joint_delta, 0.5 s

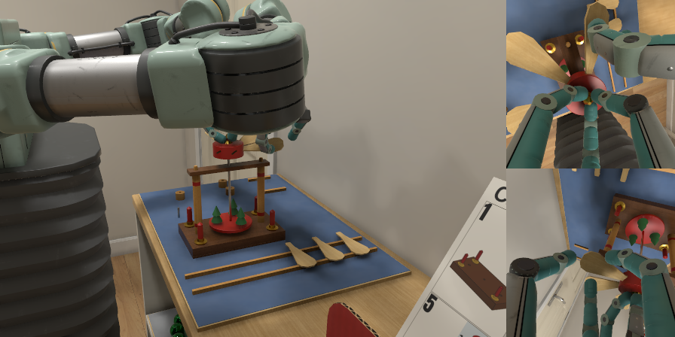R joints 95 41 -83 110 -116 81 69, 536 -88 235, 31 41 -86, -91 40 -14, 42, tips 0 -29 146, 25 15 146, -25 15 146. L joints 96 19 -81 106 -116 99 -17, 457 -33 233, 8 -28 -96, 25 -92 29, 8, tips 0 9 146, 12 -6 146, -12 -7 146. Torso joints 366. Base. Camera 179 -814 447, 37 87 -32, 92 -39 0

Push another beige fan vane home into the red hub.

R527525470473481598613501t500499500i500500500m500500500 L500500500499500500499492t499499500i494501497m506501498 B500500500
